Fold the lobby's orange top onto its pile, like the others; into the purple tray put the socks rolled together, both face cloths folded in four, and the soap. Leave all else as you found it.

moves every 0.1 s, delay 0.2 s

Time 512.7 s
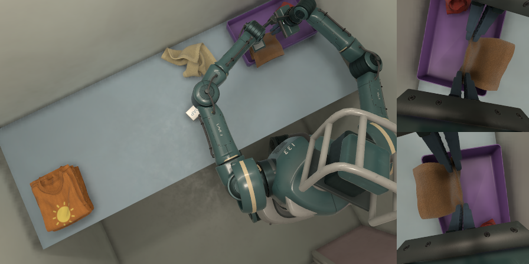C583 R582794397472596508456480587005e650750340 L560793386519593531544520412007e506734309

hold
hold
hold
hold
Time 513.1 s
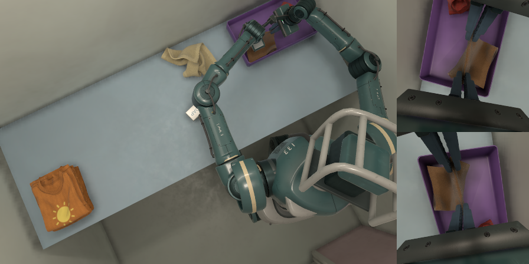C583 R581794397472596509456479587005e650750340 L560793387518593532544521413007e506734309

R499500506502500500500 L499500507501500500500
R497500514503500501500 L497500514503500501500
R495501520504500502500 L496501520504500502500
R494502524505501502500 L494501524505500502500
R493502525505501503500 L493502525506500503500
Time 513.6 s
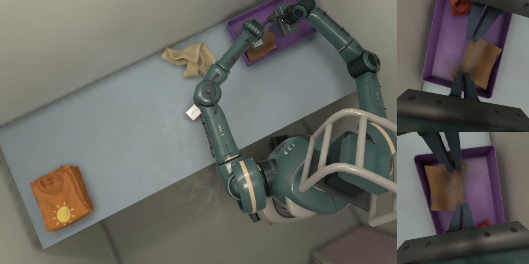C583 R580794401471595511456476587005e647749341 L559793391517592534544524413007e509735310

R492503525505500503500 L492503525506500503500
R492505523506500502500 L493505523506500503500
R493507520506500502500 L494506520505500502500
R494507515504500502500 L494506515504500502500
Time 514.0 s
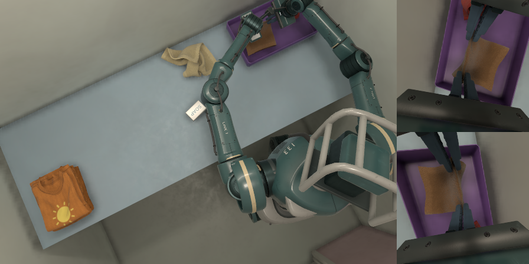C583 R578796412467593518458468585005e638748341 L556794401514590541542532415007e517738311

R496505511502500502500 L496504511503500502500
R497502505502500501500 L498502506502500501500
hold
hold
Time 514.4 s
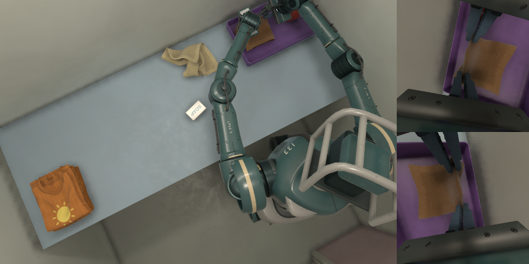C583 R575798418465591523458463583005e632748340 L554796407512588545542537417007e521740312

hold
R500503502 L500502502502500501500
R501505504502500501500 L500505504503500501500
R501507506503500502500 L501508505503500501500
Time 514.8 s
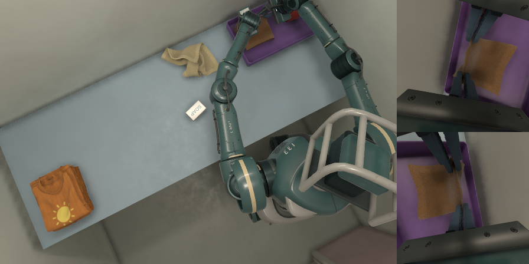C583 R575798418465591524458462583005e632748340 L554797407512588546542538417007e521740312

R503510507504500502500 L502509506504500502500
R502510507504500503500 L502509507505500503500
R502510507505500503500 L501509507505500503500
R501509507504500502500 L501509507504500502500
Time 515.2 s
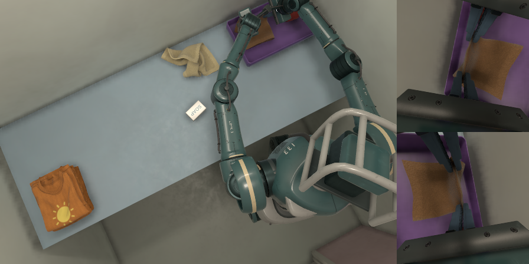C583 R576802420463589528459458581005e633751340 L554800410509586551541543419007e523742312

R501508506504500502500 L501509506503500502500
R501507505 L500506505503500501500
R502505503502500501500 L501504503503500501500
R500502502
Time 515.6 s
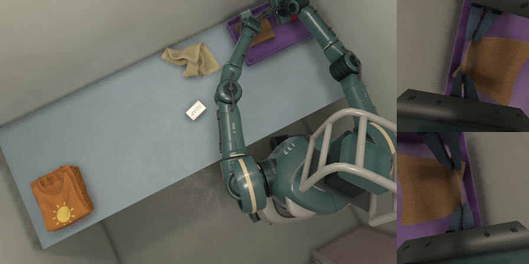C583 R577806423460586533461452578005e634753339 L555804412507583555539549422007e527745312

hold
hold
hold
R501491496499500499500 L500492497498500499500
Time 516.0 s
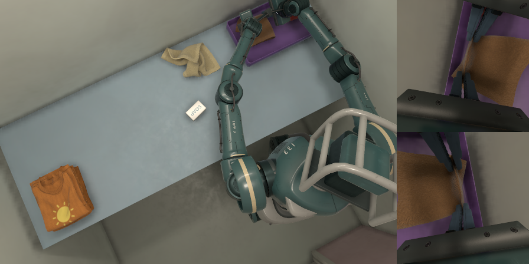C583 R577806424460585534461450578005e634753339 L555805413506582557539550423007e527745312

R501481492497500499500 L501482493497500499500e489484502
R503472488496500498500 L503473488495500498500
R503468484495500497500 L504468484494500497500
R505466482494500497500 L505466481494500497500
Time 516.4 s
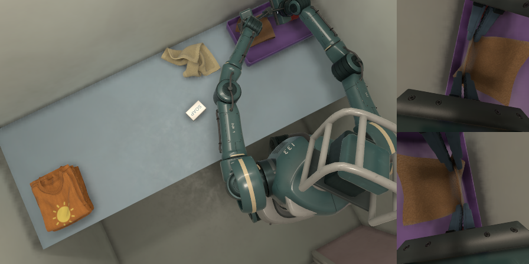C583 R577801421461586531460453579005e638752340 L555799411507584554540548421007e522740312

R505466480494500497500 L506467480493500497500
R506467478493500496500e512482503 L506468478492500496500
R507467477493500496500 L507467477492500496500
R508466475492500496500 L507466475492500496500
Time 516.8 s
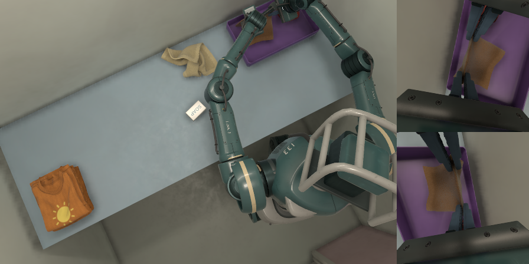C583 R579787413465590524459462583005e644745341 L558785403511588546542538417007e515731311

R509467473492500496500 L509467473492500496500e490479496
R510471471492500496500 L509472471492500496500e489482495
R511477470491500496500 L510479469492500496500e489487495
R512488467490500495500 L511489467490500495500e489493495
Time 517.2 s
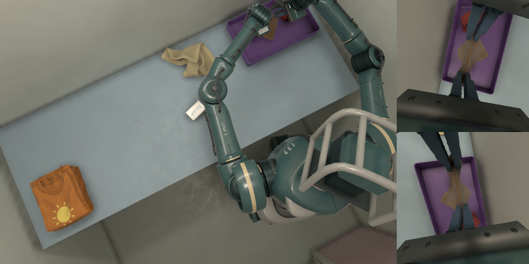C583 R582772402470594514457474586005e649739342 L561770391517592536543526414007e510722309

R513496463489500494500 L513496463489500494500e488496495
R516501458488500494500 L516501458488500494500
R517502456488500494500 L517502456488500494500
R516503460487500494500e515497498 L516503460487500494500
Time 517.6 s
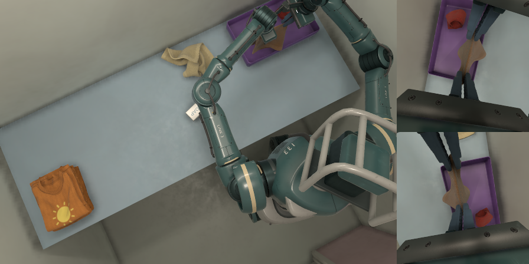C583 R588768386477597500456490589005e655739341 L566766376524595522545510411007e504720306

R514506467487499494500e514490498 L513506467487500494500
R513517477488499494500e511493498 L512517477488500494500
R512529487489500494500 L511529487489500495500
R508534499492500496500 L509534500493500496500
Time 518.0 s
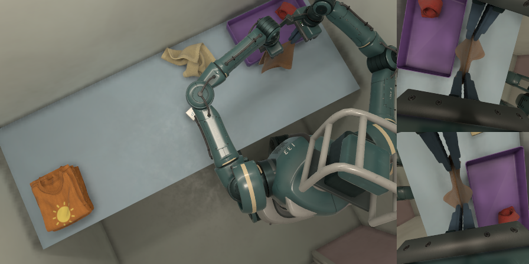C583 R594769370486597482455510589005e662737340 L573768360532595505545490411007e501724306

R504533510 L505532511497500498500
R498528522501500500500 L498527522501500500500
R493525530503500502500 L494524530503500502500e518508507
R492525528505500503500 L492525528505500503500
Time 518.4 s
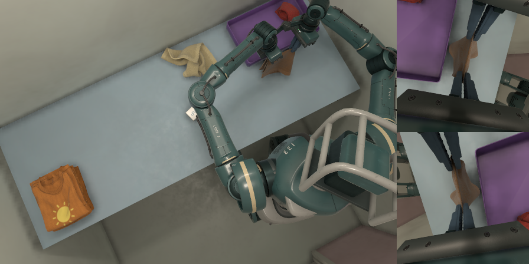C583 R597783371490596473456520588005e659743340 L576782361536593497544480413007e505733308

R493525521506500503500 L494525521506500503500
R495521514506500503500 L495521513506500503500
R496517509505501502500 L496516508504500502500
R498509504 L498508504502500501500
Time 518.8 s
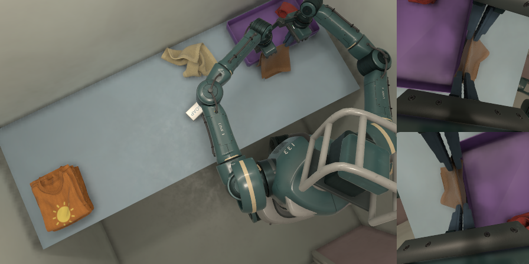C583 R594794382487597480455512589005e654746341 L573793372533594503545488411007e510737310

hold
L500500500
hold
hold
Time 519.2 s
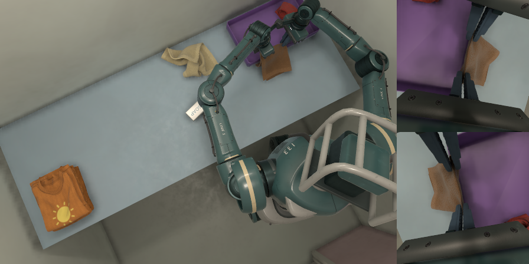C583 R594797384485598483456509589005e655747340 L572796373531595506545491411007e511738310

hold
R498501504501500501500 L498502504502500501500
R496503509503499502500 L496503508504500502500
R493505513505499503500 L494505512505500502500
R492506516506500504500 L493506515506500503500
R492507517507500504500 L492507516507500503500
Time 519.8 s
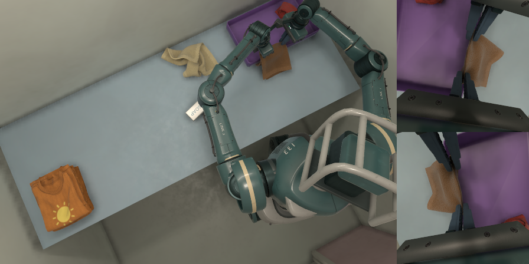C583 R592798387483598487455504589005e653748341 L571797377529595510545496411006e511738310

R491507517507500504500 L492506516507500503500
R490506516507500503500 L492506516507500504500
R491506516507500503500e494499501 L492506516507500504500
R492507516507500504500 L491506516507500504500
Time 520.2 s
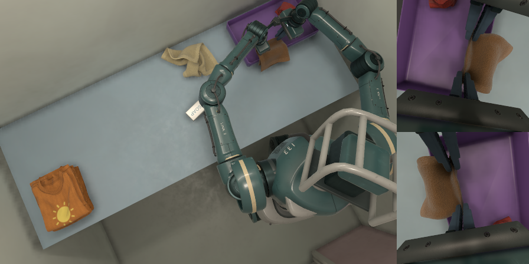C583 R588801394478597496455493589005e650749341 L567800383525595520545507411006e512739310

R490506516507500504500 L490506516507500503500
R489506516507500504500 L490506516507500503500e502500500
R489505516507500504500 L490506517507500504500e504500500
R490505516507500503500 L490505518507500504500e505501500
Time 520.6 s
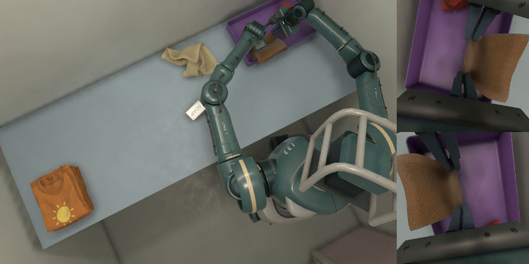C583 R584804401473596506455482588005e647750341 L563802390520594529544518412006e514740311

R489505517507500503500 L490505518507500503500
R488504518506501504500 L488504519507500503500
R488504518506500504500 L488504519507500503497
R489504518506500503500 L489502519507500503500
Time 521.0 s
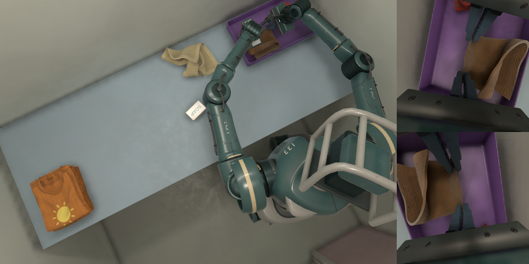C583 R580806409468593516457471585005e642751340 L558805398515591539543529415006e516741311

R490503517506500502500 L490502517506500503504
R492502513505500502500 L492502513504500503500
R494501509503500502500 L495501509503500502500
R497501505 L497500505
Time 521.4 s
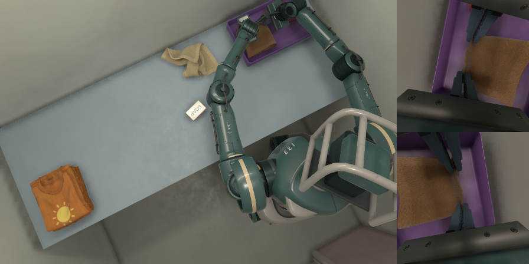C583 R576807416465591523458463583005e634751340 L554806405511588546542538417006e520743312

R499500502501500500500
hold
hold
hold
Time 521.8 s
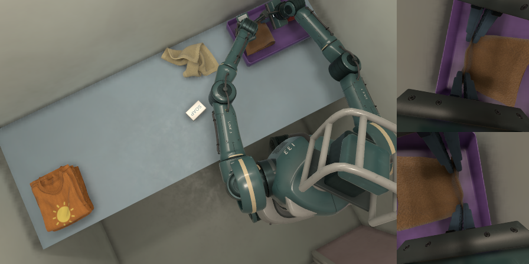C583 R575807417464590524458461582005e632751339 L553806407511588547542539418006e521744312

R499502501 L499501502
R499504503 L499503503
R498504504 L500504504
R499504504500501500500 L499504504
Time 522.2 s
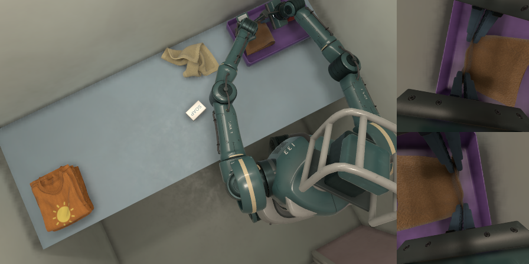C583 R574808418464590524458461582005e630751339 L553806407511588547541539418006e522744312

R498505504 L499504504
R498505504 L499504504
R499505503 L499504504501500500500
R500505502e477494494 L499504504
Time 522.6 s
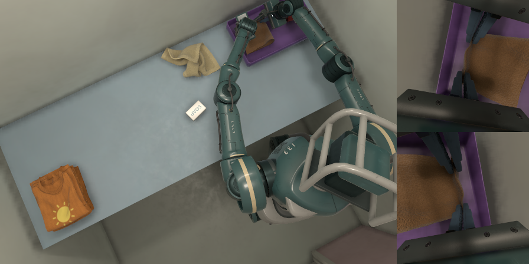C583 R574810419464590524459461582005e623749338 L553808409511588547542539418006e526746312

R500504501e483495495 L499504504
R500500500e499501500 L500500500
hold
hold
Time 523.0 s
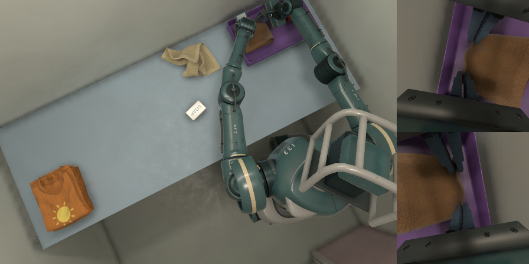C583 R574810419464590525459461582005e618747336 L553809410511587548542540418006e528747312

hold
L500501500
hold
Re496498500
R500497503502500501500e508505503 L500498500501500501500
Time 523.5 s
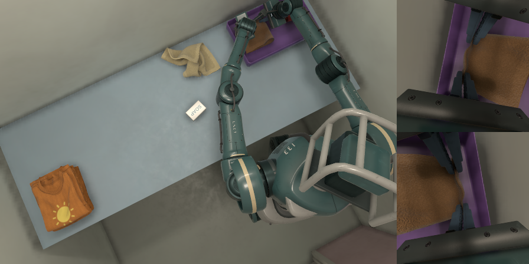C583 R574810419464590524459461582005e619748337 L553809409511587548542540418006e527746312

R501492502503500502500e533517507 L501493499502500502500
R504488499505501503500 L501487498504500503500
R503484495507500503500 L502481497506500503500
R502479496508500504500 L501479497508500503500
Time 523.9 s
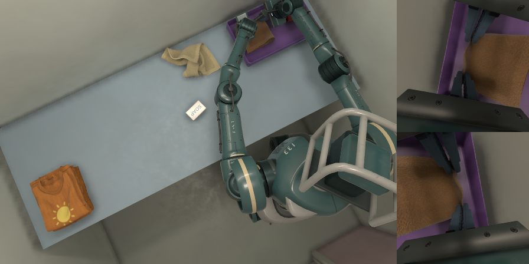C583 R574808420463589527459458581005e630753338 L553807409509586550541542419006e523744312

R500477498508500505500 L500479498508501504500
R500477500507500505500 L500478500507501504500
R499476501507499504500 L500476501507500504500
R499474502508499504500 L499475502508500504500
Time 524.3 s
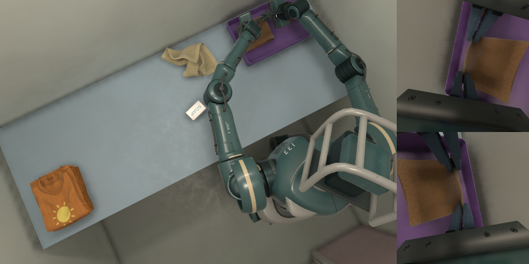C583 R575800418458583537462447576005e644757339 L553798408505581559538553424006e515737311

R499473502508500504500e509500501 L498474502508500504500e493482498
R499475502508500504500e513496501 L498476502508500504500e494483498
R498477502508500504500 L499478502508500503500e495487499
R499482502508500504500 L499483502507500503500e496492499
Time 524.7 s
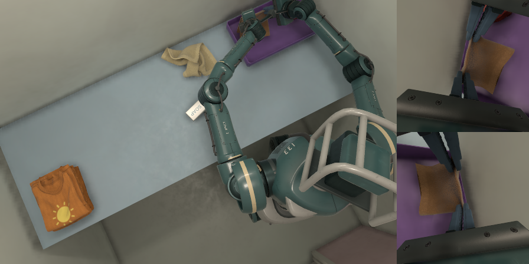C583 R574788419454576546465437569005e650756339 L553786409500574568534564431006e511730310

R499486502508500504500 L499488502507500504500e498492499
R501498498506500504500 L500500498506500503500e497498499
R502511493504500503500 L503512492504500502500
R505516487 L505516486
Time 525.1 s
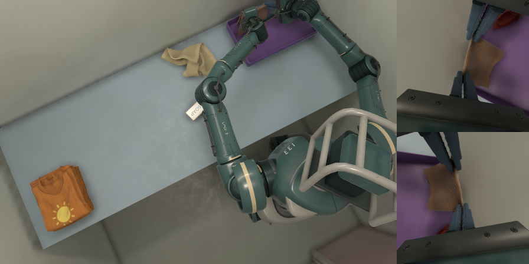C583 R574782420450567554469428561005e654757338 L553780409497566575531572438006e510727310

R508511482499500499500 L508512482499500500500
R511506479497500498500 L509507478497500499500
R511505477496500498500 L510504477496500498500
R511505477496500499500 L510505477496500498500
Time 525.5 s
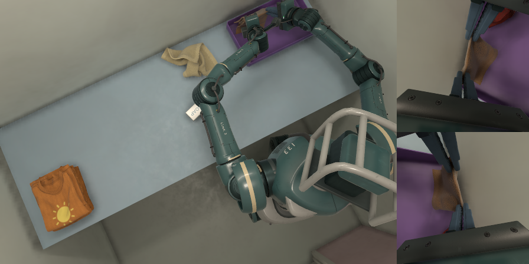C583 R577787413450567555469427561005e661761335 L555786403496565576530573439006e507729309

R511507477496500498500 L511507477496500498500
R510508479496500498500 L510508479495500498500e498497499
R509508481496500498500 L509508481495500498500
R508508484496500498500 L508507484497500498500
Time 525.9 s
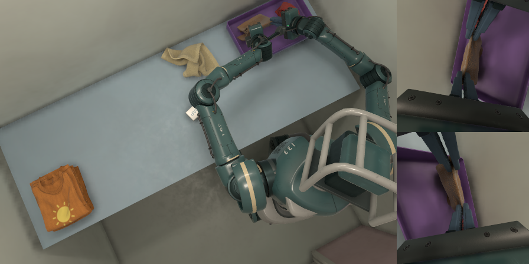C583 R581789403451571551467431565005e669762332 L560788393498569572533569435006e505728308

R506506489497500498500 L506506488497500499500
R503504493 L503504493498500499500
R502502497
hold
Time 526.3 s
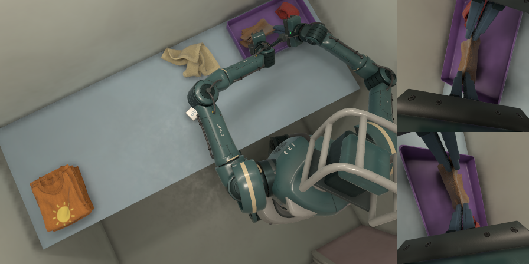C583 R584792397453575547466435568005e672763331 L563791387500573568534564431006e504728307

L500500500
hold
R500501499499500500500 L501501498499500500500
R502502497498500499500 L502503496498500499500
R503505495496500498500 L503506494497500498500
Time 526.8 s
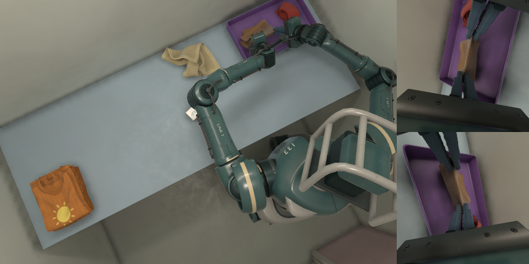C583 R584793397453575547466435568005e672763331 L563791386500573568534564431006e504728307

R503508493495500497500 L504509493495500498500
R503511493495500497500 L504512493494499498500
R503512494494500497500 L503513494495499497500
R502514496494499498500 L502513496495500497500
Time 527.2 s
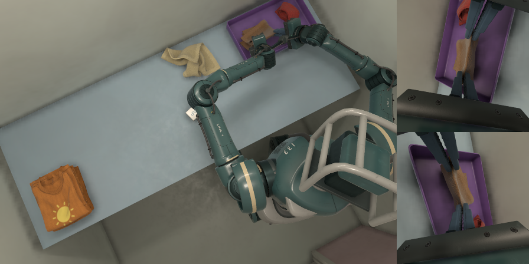C583 R585795394456579543464441572005e672763331 L564794384502577564536559428006e504730308

R500514499496499498500 L500514499496500498500
R500516500496500498500 L500516500497500499500
R500516500497500498500 L500515500497500499500
R500514500498500499500 L500513500
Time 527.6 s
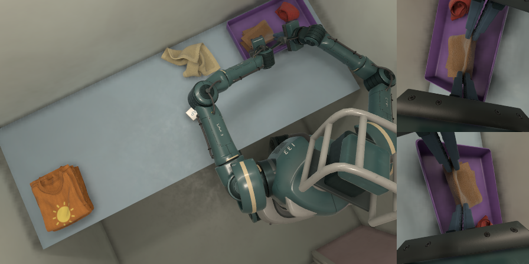C583 R586801393458583537462447576005e670764331 L565800382505581559538553424005e504734308

R499511501499500499500 L499510501498500499500e501503500
R499507501499500499500 L499507501e501500500
hold
hold
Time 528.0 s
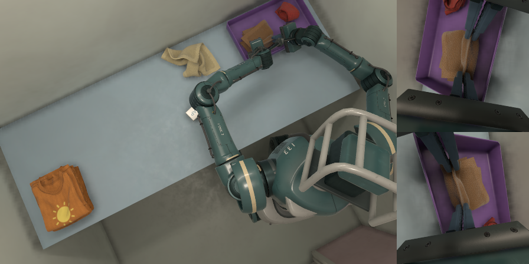C583 R586807393459585534461450577005e668766331 L565805383506582556539550423005e505736308

hold
hold
R499495502501500501500 L499495502501500500500
R499489505502500502500 L498489505502500501500
R498483508504501502500 L497483507504500502500
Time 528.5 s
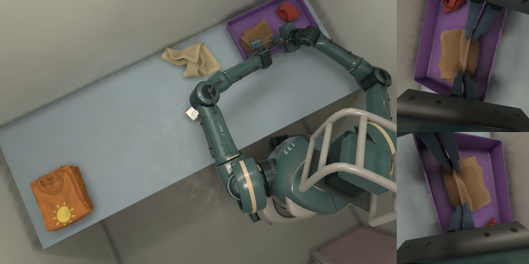C583 R586807393459585534461450577005e668765331 L565805383506582557539550423005e505735308

R496480509505501502500 L496480509505500502500
R495479510505500503500 L495480510505500502500
R495479511505500503500 L495480511505500503500
R496480512505500503500 L495480512505500503500
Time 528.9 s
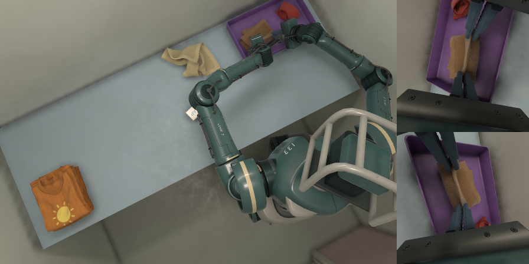C583 R584798397456581540463443574005e668763332 L563797387504578562537556426005e505732308

R495480512506500503500 L495480513506500503500
R494480513506500503500 L494480514506500503500
R494480514506500503500 L494480514506500503500e502489500
R494480515506500503500 L493480515506500503500
